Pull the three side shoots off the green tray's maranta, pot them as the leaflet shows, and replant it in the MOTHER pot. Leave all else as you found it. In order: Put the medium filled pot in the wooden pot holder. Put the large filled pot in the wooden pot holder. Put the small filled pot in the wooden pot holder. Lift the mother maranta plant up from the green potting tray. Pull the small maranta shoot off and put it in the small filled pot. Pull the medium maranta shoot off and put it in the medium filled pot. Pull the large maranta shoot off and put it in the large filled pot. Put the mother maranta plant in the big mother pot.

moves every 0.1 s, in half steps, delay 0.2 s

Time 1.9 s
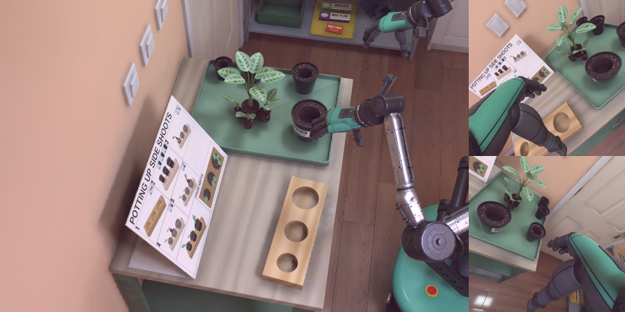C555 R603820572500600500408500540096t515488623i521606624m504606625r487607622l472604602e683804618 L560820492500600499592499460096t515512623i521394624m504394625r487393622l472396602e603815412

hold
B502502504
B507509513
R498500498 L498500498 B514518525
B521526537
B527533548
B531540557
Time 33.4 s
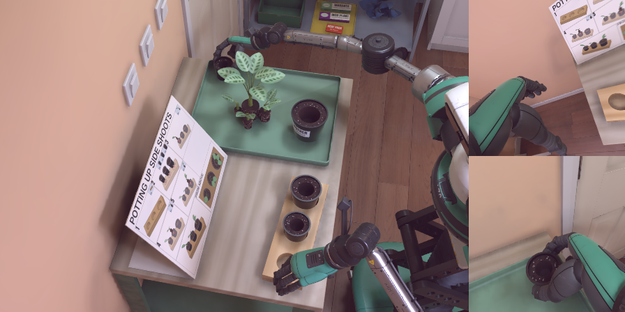C555 R481870608446574459441501580058t515509625i524584625m507582626r490540566l479539559e598825571 L531820394501600500600499505096t515512623i521394624m504394625r487393622l472396602e605815341

Rt501520498i499490500m499491498
R500486500t501517498i499489499r500500497l501500497
R500464500t501518497i499487499m500490498r500500497l500500498
R501442496500498500500r500500497l500500498
R502426486500496500500r500500497l500500498e513466514
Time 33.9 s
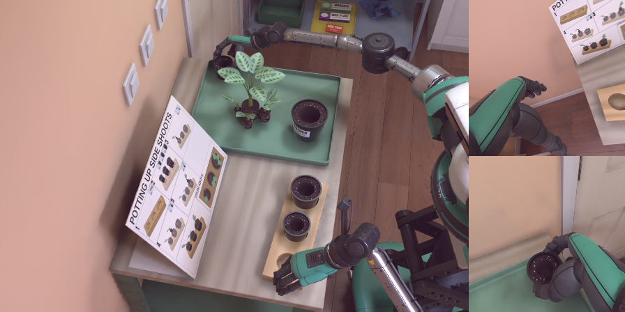C555 R481867608446574459441501580054t515513624i523583625m506581625r490540562l479539556e598824572 L531820394501600500600499505096t515512623i521394624m504394625r487393622l472396602e605815341

R499414474500492500500t501519498m500492499r500500497l501501498e512462512
R497402460500486500500
R498398452500482500500r500501498l500501498
R497396448500482500500
R497396450500482500500
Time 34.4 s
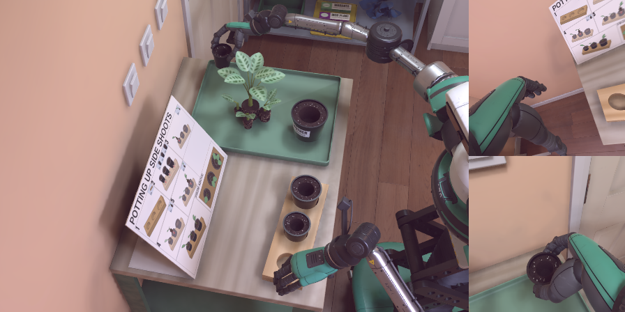C555 R481847601449574456435501576054t515512624i523582625m506581625r491540558l479540553e601817574 L531820394501600500600499505096t515512623i521394624m504394625r487393622l472396602e606815341

R497394448498482500500r499501499l500501499
R499396447498482500500
R499396445500480500500
R500402441500480500500r500501499l500500499
R500408431500480500500
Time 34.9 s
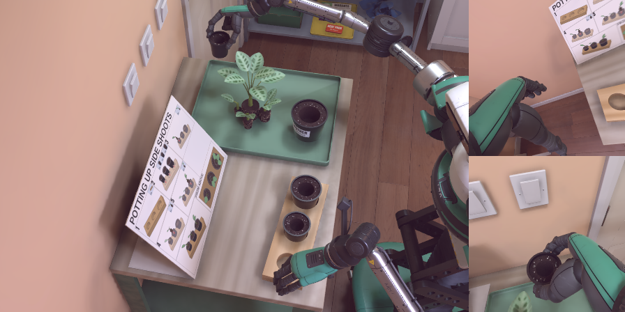C555 R481818586458574447422501563054t514512624i523582625m506581625r490542557l478542552e598807572 L531820394501600500600499505096t515512623i521394624m504394625r487393622l472396602e605815341

R504422420500480500500
R510436405500478500500
R514458396500480500500
R518478391500480500500e510496508
R519492389500480500500e512500510
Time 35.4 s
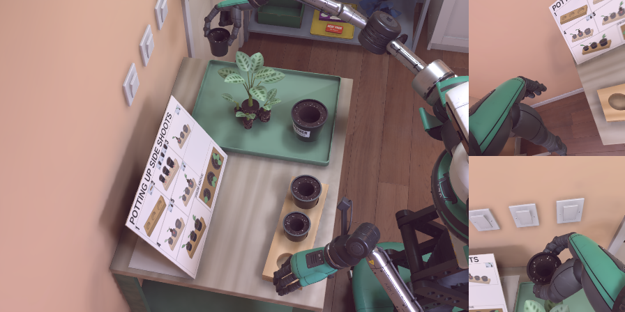C555 R482799564468574441412501548054t514512624i523582625m506581625r490542556l478541551e595802569 L531820394501600500600499505096t515512623i521394624m504394625r487393622l472396602e605815341

R521500389498480500500
R521506389498482498500
R521506387498482500500
R523506386500482500500
R523506386500482500500
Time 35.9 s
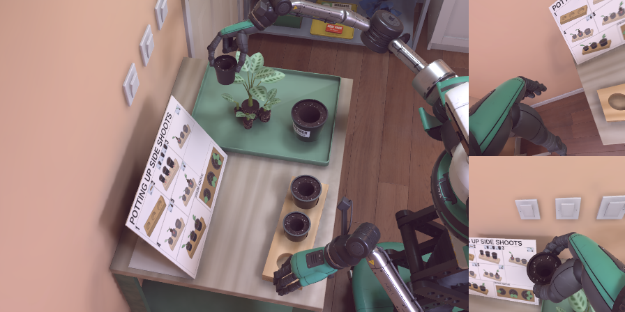C555 R487799537477574437406501534054t514512624i523582625m506581625r490542556l478541551e597802571 L531820394501600500600499505096t515512623i521394624m504394625r487393622l472396602e605815341

R521506389500482500500
R521506389500482500500e485494486
R523510388498480500500
R525518390500480500500
R528530394500482498500
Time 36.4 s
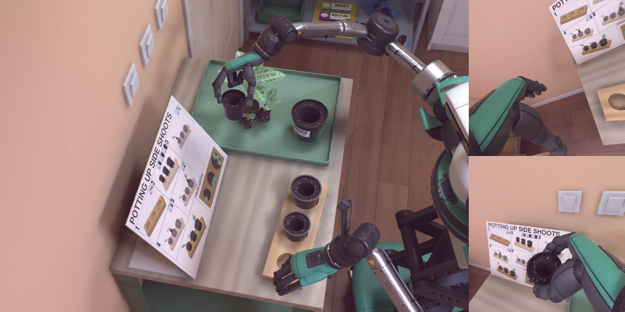C555 R493802505489574434401500517054t514512624i524582625m506581625r490542556l478541551e593802567 L531820394501600500600499505096t515512623i521394624m504394625r487393622l472396602e605815341

R531538397500482500500
R534548403498480500500
R535558409498480500500
R538564414500482500500
R539570420500482500500e485514486
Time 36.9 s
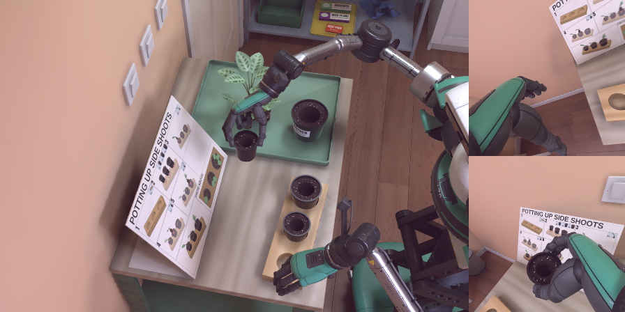C555 R501813478500574433400500500054t514512624i523582625m506581625r490542556l478541551e588806563 L531820394501600500600499505096t515512623i521394624m504394625r487393622l472396602e605815341

R539572422500482500500
R539574422500482500500
R539574422500482500500
R539574422498482500500
R539572422498484500500
